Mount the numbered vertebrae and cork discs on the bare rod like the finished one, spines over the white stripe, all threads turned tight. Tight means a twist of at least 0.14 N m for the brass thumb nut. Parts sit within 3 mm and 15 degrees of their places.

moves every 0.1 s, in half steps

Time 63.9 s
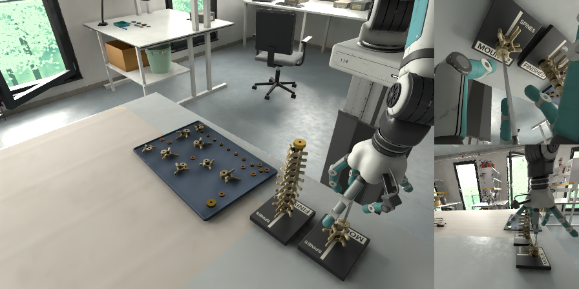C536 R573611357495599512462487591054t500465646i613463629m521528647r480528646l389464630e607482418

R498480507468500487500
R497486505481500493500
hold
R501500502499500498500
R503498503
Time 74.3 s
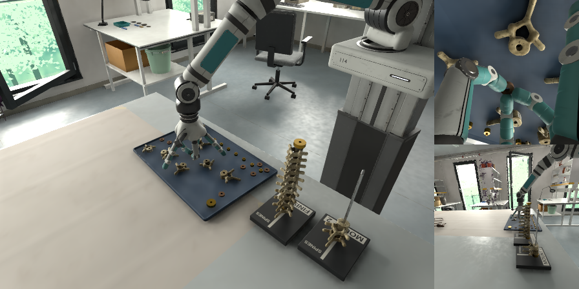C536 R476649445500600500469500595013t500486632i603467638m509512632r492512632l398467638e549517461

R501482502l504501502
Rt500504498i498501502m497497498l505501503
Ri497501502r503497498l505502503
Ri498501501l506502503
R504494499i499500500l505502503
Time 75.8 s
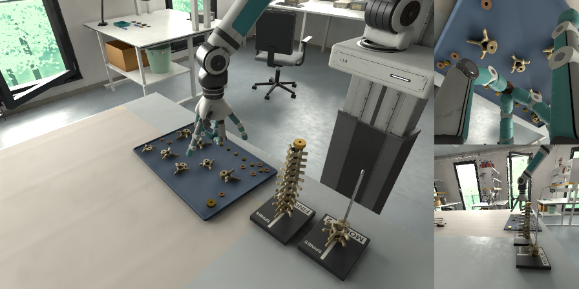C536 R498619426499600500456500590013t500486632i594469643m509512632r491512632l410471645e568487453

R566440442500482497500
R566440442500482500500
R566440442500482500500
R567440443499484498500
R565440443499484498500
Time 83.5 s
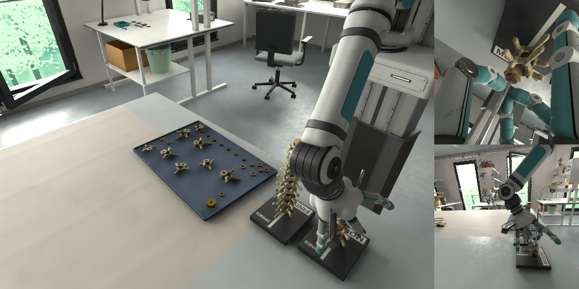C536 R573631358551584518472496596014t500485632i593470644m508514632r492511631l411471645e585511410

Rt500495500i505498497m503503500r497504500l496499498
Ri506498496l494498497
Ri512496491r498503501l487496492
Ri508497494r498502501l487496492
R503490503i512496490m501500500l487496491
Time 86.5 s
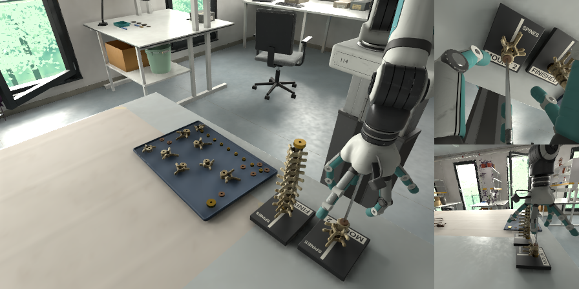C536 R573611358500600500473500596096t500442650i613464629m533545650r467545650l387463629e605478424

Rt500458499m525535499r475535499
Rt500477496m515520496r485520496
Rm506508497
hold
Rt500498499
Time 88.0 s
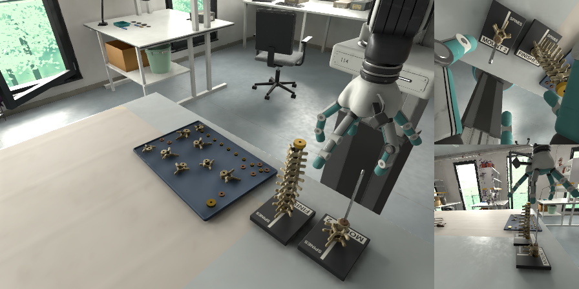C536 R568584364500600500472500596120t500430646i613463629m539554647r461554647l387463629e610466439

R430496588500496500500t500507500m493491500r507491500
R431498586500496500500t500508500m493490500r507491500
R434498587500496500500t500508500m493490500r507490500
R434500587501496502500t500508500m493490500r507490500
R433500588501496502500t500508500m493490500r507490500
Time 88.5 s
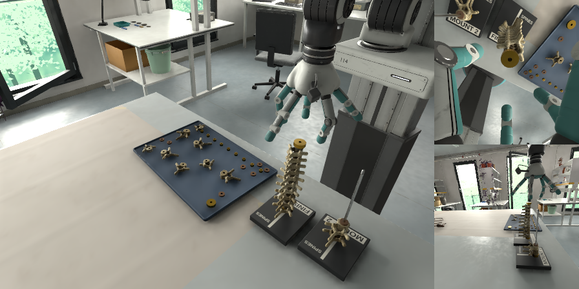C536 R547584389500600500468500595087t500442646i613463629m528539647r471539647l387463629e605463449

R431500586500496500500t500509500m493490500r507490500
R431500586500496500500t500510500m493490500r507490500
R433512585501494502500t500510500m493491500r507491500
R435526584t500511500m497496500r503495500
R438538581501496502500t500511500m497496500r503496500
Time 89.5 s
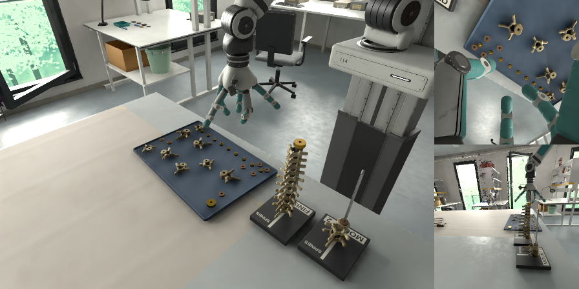C536 R513601430501600500460500592050t500463646i613463629m519525647r482525647l387463629e584470459

R441548576t500504500
R441548576501496502500t500504498i499500501m497496498r503496498l501501501
R441548576t500499500i501500500m500501500r500501500
R441548576500496503500t500499500m499500500r501500500l499500500
R441548576498496501500t500503499i498501502m498498499r501498499l501500501
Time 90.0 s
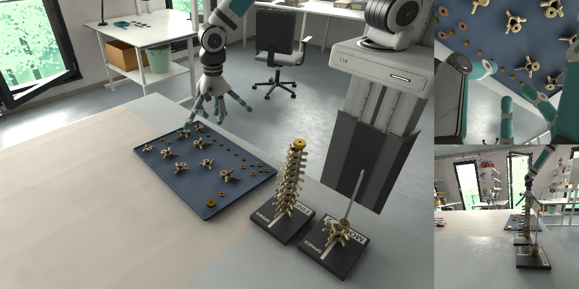C536 R496614451500600500457500590047t500467646i614463629m518525646r482525646l388464630e569481466

R441548576500496500500t500509497i495502505m496494497r504494497l506502505
R441548576501496502500i493502506l508502507
R441548576501496502500t500497502i496501503m503503501r497503501l504501503
R444546573501496502500t500494503i504498496m504505503r496505503l492497492
R446544569l490497491
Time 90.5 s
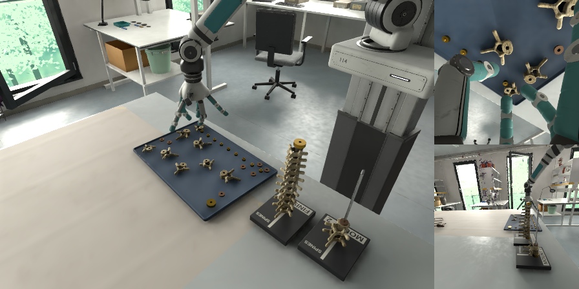C536 R480628471501600500454500589043t500470646i607465635m517523645r483523645l396466637e556497475

R452538561501498502500
R458532553500496503500
R469524541
R478518529l498499498
R487510516
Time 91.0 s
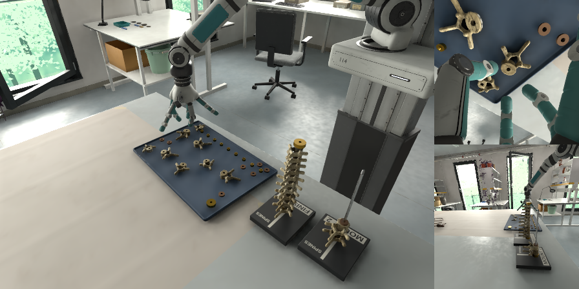C536 R469637485500600500452500588047t500468646i612463630m519525647r481525647l388464630e549511481

R498502507
hold
hold
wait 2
R503498497
R505498496
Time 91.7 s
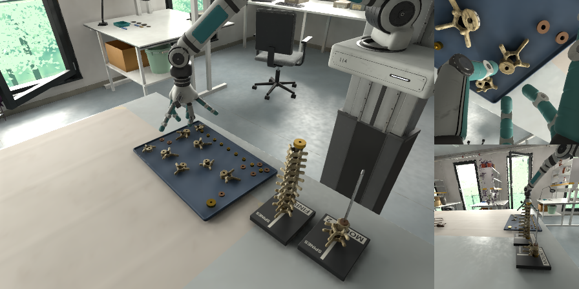C536 R468637485500600500452500588047t500468646i612463630m519525647r481525647l387463629e549512482

hold
hold
R502498499
hold
R503500500t500501500m499498500r502498500
R503518500t500502500m499500500r501499500
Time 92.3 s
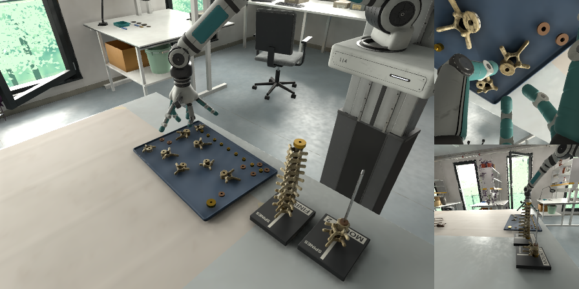C536 R469638485500600500452500588047t500468646i612463630m519525647r482525647l387463629e549512482

R503538500t500505498i499501501m497496498r503496498l501501501
R502544499t500501500i501500499m499499500r501498500l501500500
R502538499500500500500r500499500
R504532499t500504499i499500501m497496499r503496499l500500499
R503524500t500500501i501500500m500499500r501500500l497499497
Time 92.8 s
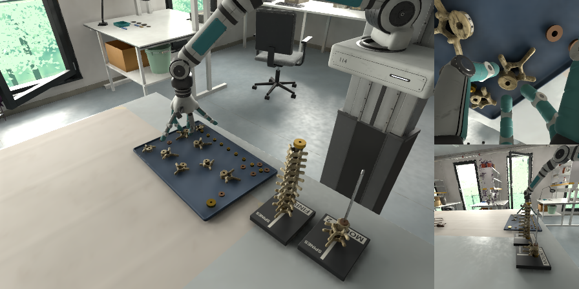C536 R469647484500600500452500588042t500470646i613463629m517523647r483523647l391464632e547519482

R503510500t500501500m499499500r501499500
Rt500504498i498501502m497496498r503496498l497499498
Rt500500501i500500499m501501501r499501501l496499496
Rt500500501m500500501r500500501
Rt500502501i502499498m499498501r501498501
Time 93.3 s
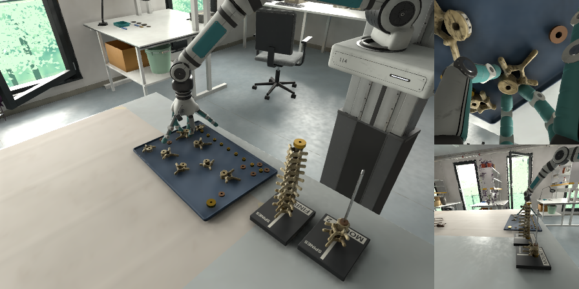C536 R469650484500600500452500588035t500474646i610464632m515520646r485520646l389464631e546521482

Rt500504500
Rt500505500m497496500r503496500
Rt500504500m497496500r503496500
Rt500504500m497496500r503496500
Rm499499500r501499500
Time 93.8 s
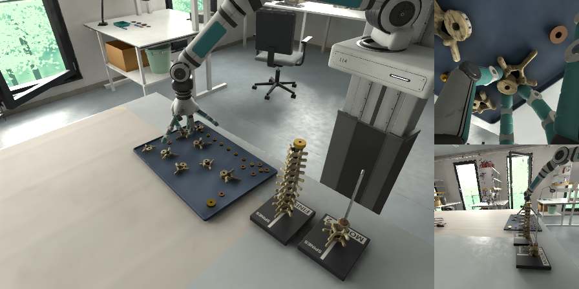C536 R469650484500600500452500588026t500478647i612464630m513517647r488516647l387463629e546521482

Rt500506497i499500500m497495497r503496497l502501502
Rt500511494i497501503m494491494r505493495l505502504
Ri494502506m494490494r506492495l506502505
Rt500511495i494502505m494490495l506502505
Ri494502505l506502505
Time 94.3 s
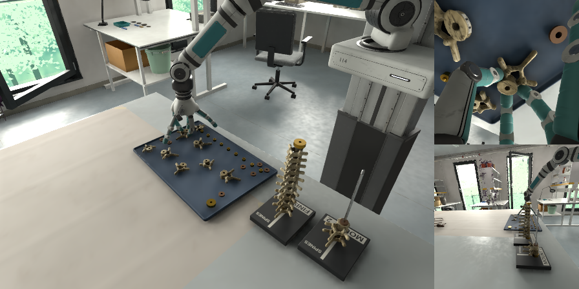C536 R469650484500600500452500588023t500480646i605466636m512517646r490514645l393466634e546521482

Ri494502505m494490495l506502505
Rr505494497l506502504
Rt500510495i497501502r504494497l506502504
Rt500509495m494491495r504495497l507502504
R503492500l507502504
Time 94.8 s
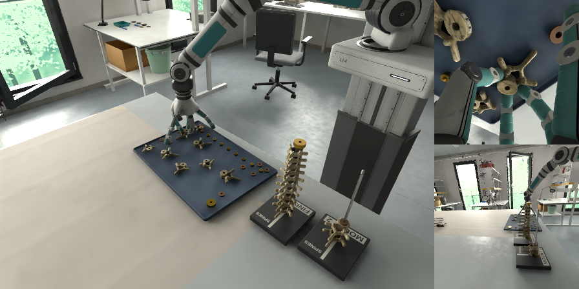C536 R469650484500600500452500588023t500480646i599468640m512517647r490514646l402468640e546521482

R503484497i498501501m495491495l507502504
R509470492i497501502l506502503
R516458484i497501502l505502503
R522442476i497501502l504501502
R530434467m494491495
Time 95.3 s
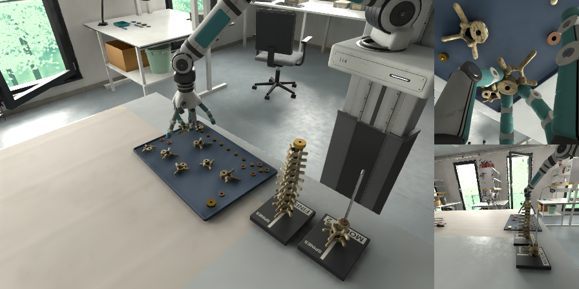C536 R472639481500600500452500588023t500480646i596469642m512517647r490514646l410471644e549512480

R541432452500498500500
R554436439502494499500
R563442432500492497500
R565446428499492498500t500511495m493490494
R565448428500494500500t500512494m493489493r505493496
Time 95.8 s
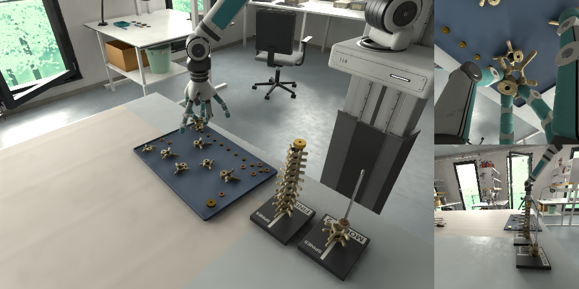C536 R487623463500600500447500585023t500480646i595469643m512517647r490514646l411471645e559492472

R565450428500492500500t500513493m492488492r506492495
R565450428499492498500
R565450428499492498500t500511494m494490494r505494496
R566450426499492498500t500513493m493489493
R566450426499492498500m492488493r506493495
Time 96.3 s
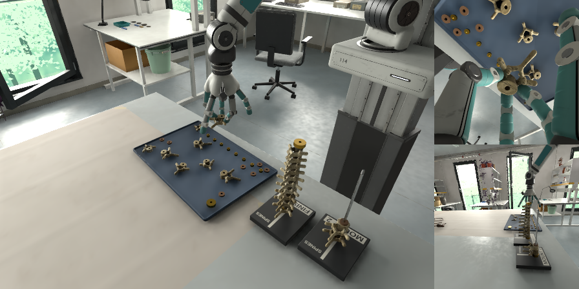C536 R504610443500600500441500581022t500480646i595469643m512517646r490514646l411471645e574477463

R565448428499492498500t500514493
R563448429500492500500m492487493r506492495
R564450430500492500500
R566450429499492498500
R565450428499492498500t500512493m493488493r505494496
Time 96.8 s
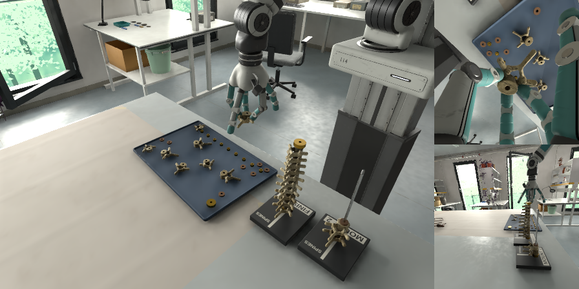C536 R522597423499600500435500576022t500480646i595469643m512516647r490514646l411471645e589467458

R563450429499492498500
R563450429499492498500
R563452429499492498500
R566460426499492498500t500513493m491487492r505493496
R569470424500492500500
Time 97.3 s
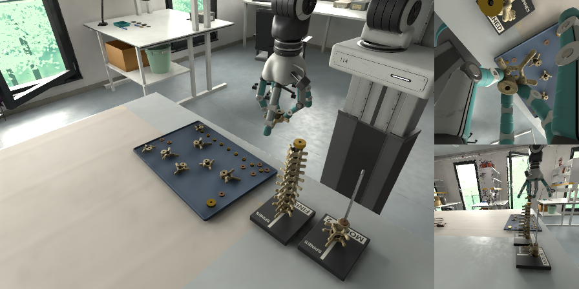C536 R539585402500600500429500571022t500480646i595469643m512516647r490514646l411471645e602462455

R568484422500492500500t500512494m492488493
R571496422499492498500t500511495m493489494r504495497
R571502422499492498500t500510495m494490494r503495497
R571504422499492498500t500512494m493489493r504494497
R568504425499492498500t500510495m494490494r503496498
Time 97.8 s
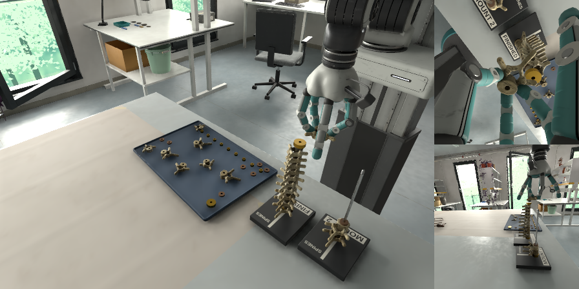C536 R559585380500600501424499565023t500480646i595469643m512516646r490514646l411471645e608463447

R563502429499492498500t500511494m493489493r504495497
R555504441499494498500t500510495m494490494r504496497
R545502451497494500500t500509496m494491495r503496498
R536500465
R525500474500498500500t500509495
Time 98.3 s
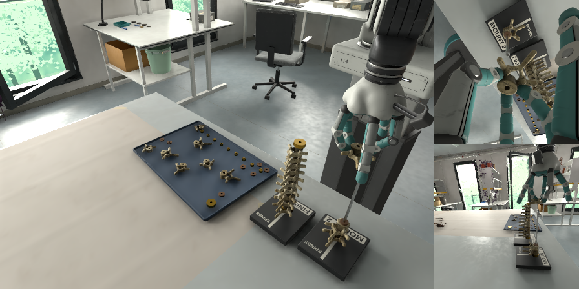C536 R571586365500600500421500561023t500479646i595469643m512516646r490514646l411471645e611465440

R514500488500498500500
R504498499
Rm495490495r503497498
R500498503499500498500r504496498
Rr504496497
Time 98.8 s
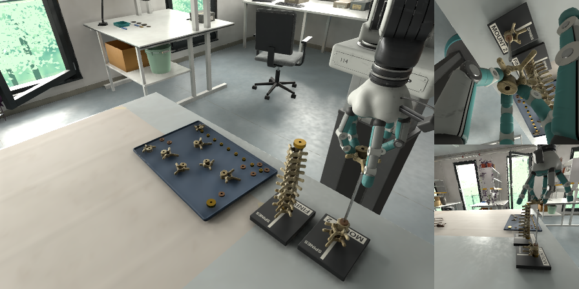C536 R572586364500600500420500560023t500480646i595469643m513516647r490515646l411471645e611466439

Rm494490494
hold
hold
R501498507t501510495r503496498
R499498508m493490494
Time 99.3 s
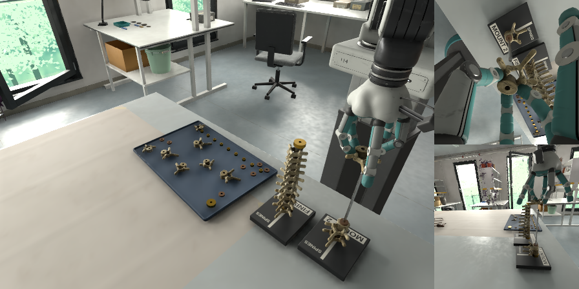C536 R572586364500600500420500560023t500480646i595469643m513516646r490514646l411471645e611466439

hold
Rt501510495
hold
hold
R504504492
R506508479
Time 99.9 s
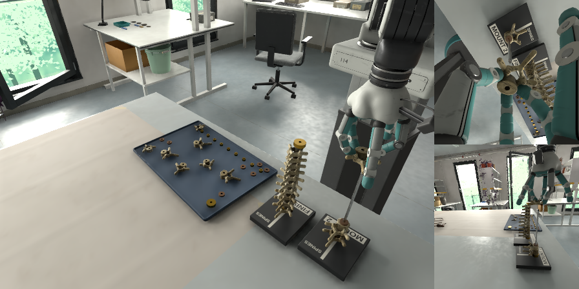C536 R572587363500600500420500560023t500480646i595469643m512516646r490514646l411471645e611466438

R505512472
R503512476500502500500
R503510487500508500500
R502508499498514501500
R500506503498524501500
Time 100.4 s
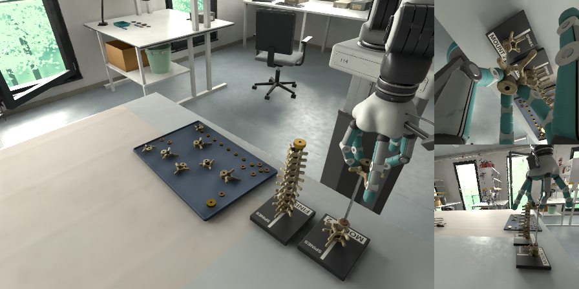C536 R573590358500600500425500567023t500480646i595469643m512516646r490514646l411471645e610469433

R501504504500532500500
R501502502500536500500
R501502502500536500500t501511494m493488493r504495497
R501504502500534500500t501513493m493487492r505494496
R503506503498530501500t501514492m492486491r506492495
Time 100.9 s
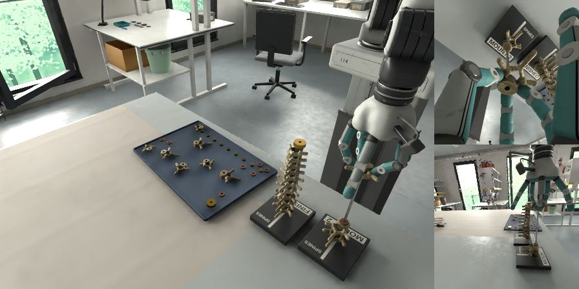C536 R573592358500600501451500587023t500480646i595469643m512516646r490514646l411471645e610470432

R503502503498518501500t501514492
R501498504t501514492m491486491
Rt501510496m493489494r503496498
Rt501510495
R500500503t501510495
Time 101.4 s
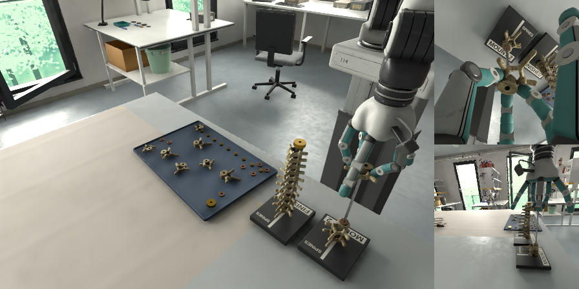C536 R573592358500600500455500589023t500480646i595469643m513516646r490514646l411471645e610470433

R501510504t501509495m493490494r502496498
R501520504t501508496r502497499
R503526503503500500500t501508496m494491494
R503532503508500504500t501509496m495491495r502497498
R503532500518500509500t501510495m493490494r503496497
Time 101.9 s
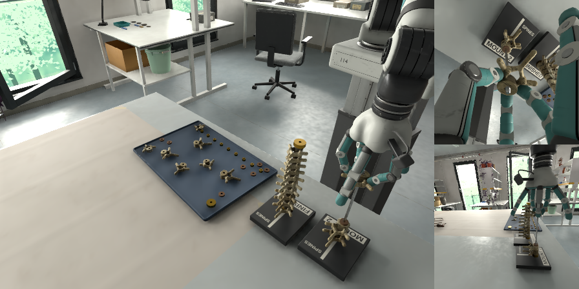C536 R573598358498600505455495589023t500480646i595469643m512517646r490514646l411471645e609472429

R504530499527500514500t501511495m493489494r504495497
R504534499533500517500t501509496m493490495r503496498
R503536500534500519500t501509496m493488494r504495497
R503542500535500517500t501508496
R503548503534500516500t501507497m491487492
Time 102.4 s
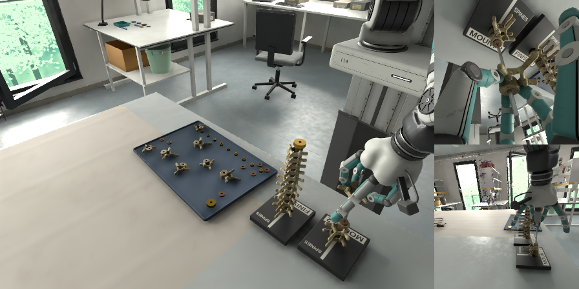C536 R573608357484593534459462583024t500482644i595469643m514518648r490516647l411471645e610485414

R501554504531500516500t501506497r504493496
R501556507527500514500
R501556507519500510500
R499552508514500507500t501505499m491487492
R499550508
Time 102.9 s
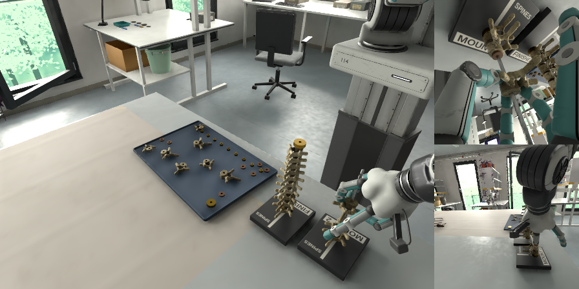C536 R573621357476583550463445575025t500482644i595469643m514520648r489516647l411471645e610502402

R499548508
R500534506t501507497m489485490r506495496
R501518502t501505498m490489492r505498498
R503506500t501505497m490489492r506498497
Rt501504498
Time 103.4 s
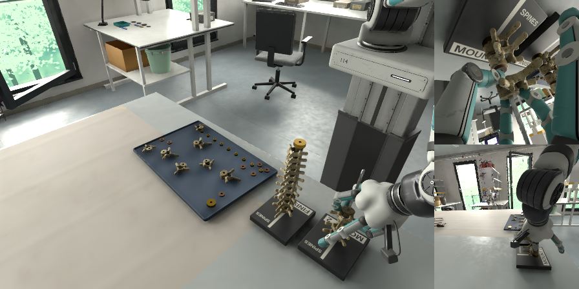C536 R573628358475583551463444574019t500483645i595469643m512516645r490513645l411471645e609508400

Rt501504498
Rt501504499m490489493
R500498503t501504498
Rt501504498r506498498
R501496502500500500500t501504498m491490493
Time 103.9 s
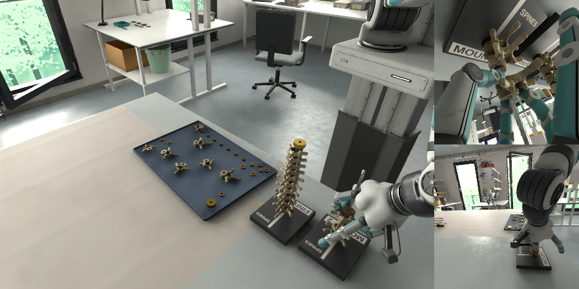C536 R573628358475583551463444574019t500483645i595469643m511515645r490513645l411471645e609508400

Rt501504498
R500498503t501504498
Rt501504498
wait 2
Rt501504498m492491494
Rt500502499m496496497r502499499
Rt500500499m500500501r500501500
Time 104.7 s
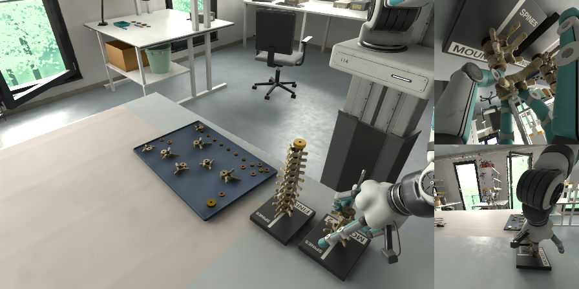C536 R573628358475583551463444574019t500483645i595469643m510515645r491514645l411471645e609508400

Rt500499500m500501500
Rm500501500r500501500
Rt500499500m500501499r499501500
Rt500498500m501501499r499502500
Rt500494500i502499499m504504500r496505500l497499499
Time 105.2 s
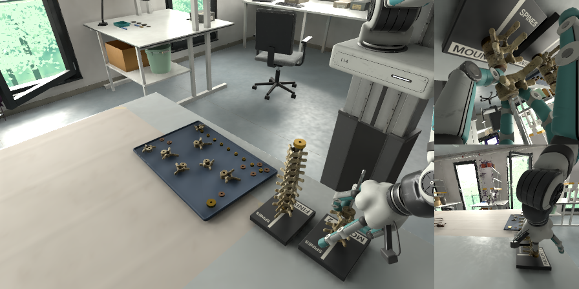C536 R573628358475583551463444574023t500480645i595469643m512517645r490516646l411471645e609508400

Rt500488501i509497493m506508501r493509500l488496494
Rt500487502i512496491m508510502r491511501l487496492
Rt500489501i510497492m507509501r492510501l487496492
Rl489496491
Rt500497500m502503500l489497492
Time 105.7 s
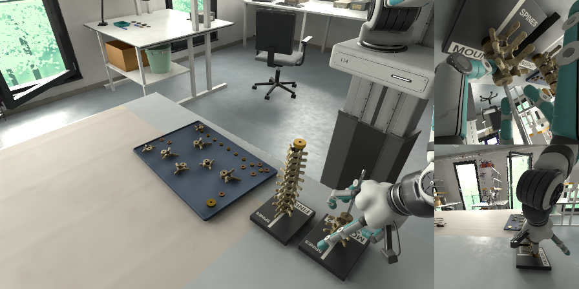C536 R573628358475583551463444574053t500465646i604466637m520528646r480528647l394465635e609508400

hold
Rl495499496
R503490503l498499498
R503478500
R503458500497500500500
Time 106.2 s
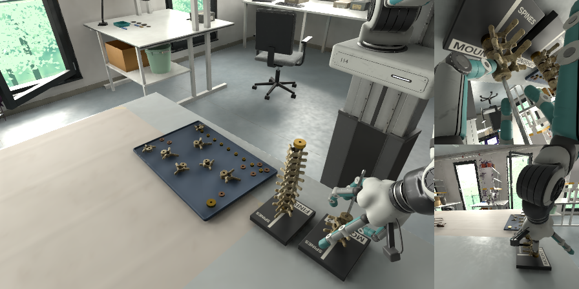C536 R573625358475583550463444574054t500465646i605466636m521528646r479529647l388464630e610506400

R503440503493500498500
R501442504486500493500
R500460506476500487500
R498474507469500485500
R498478504466500484500
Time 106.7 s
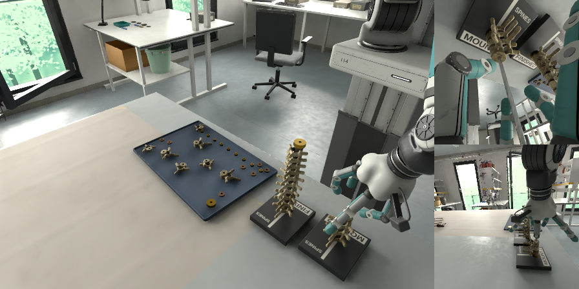C536 R573615358484593533458464583054t500465646i605466636m521528646r479529647l388463629e609491410

R500480506467500483500
R498480507467500483500
R498480507466500484500
R498478507466500484500
R498484507476500487500
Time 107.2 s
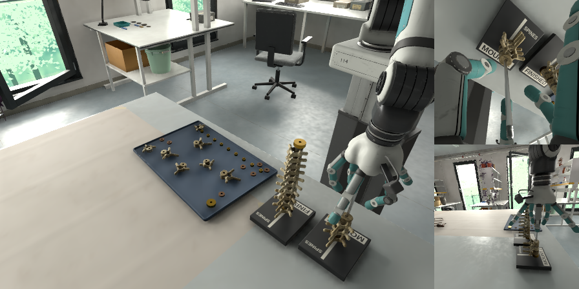C536 R573610358498600503455497589054t500465646i605466636m521528646r479529647l388463629e606478423

R498492504489500493500
R501498502
hold
hold
hold
Rm501501500r499501500
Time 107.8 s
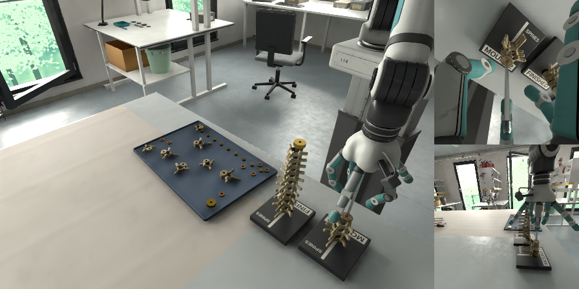C536 R573610358500600500455500589054t500465646i605466636m521528646r479529647l388463629e606477425

Rt500491503m506508503r494508503
Rt500476505m515521505r484521505
Rt500458503m526536502r474536502
Rt500457498m527537497r474536497
Rt500468495r481526495
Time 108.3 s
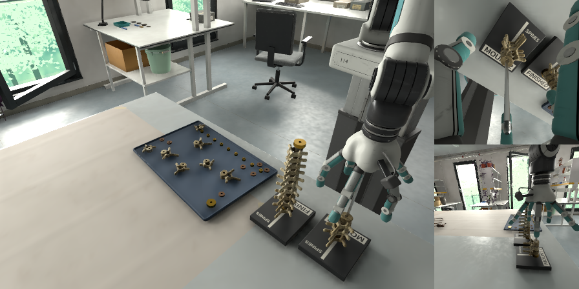C536 R573610358500600500455500589142t500421650i605466636m547564650r453564650l388463629e606477425

hold
Rt500493498
hold
Ri508497493m500499500
R501484504t500506500m498497500r502497500
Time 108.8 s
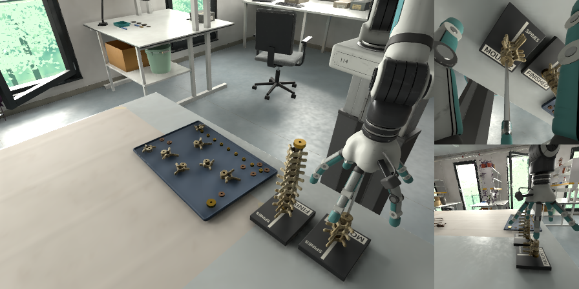C536 R573609358500600501455499589158t500410646i607465634m552572647r447572647l388463629e606477425

R501464504m497496500r503497500
R501440504r503497500
R500422503t500502501i501500499m498498501
R501416502t500506502i498501501m496495502r503496502l504501503
R501418502t500499500i500500499m499499500r499500500l499500500
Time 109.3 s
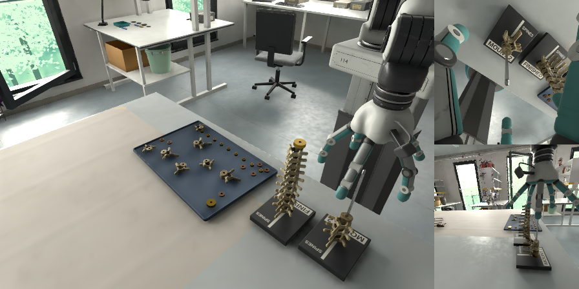C536 R573594358500600500455500589151t500417647i612464630m549567647r451568647l388464630e609470432

R500432503t500502501i499500501m498497501r501497501l501500501
R500448503t500505501i497501503m497496501r503495501l504501504
R500468503t500498499i501500499m502503499r500501499l499500499
R500486503
Rt500495498i503499497
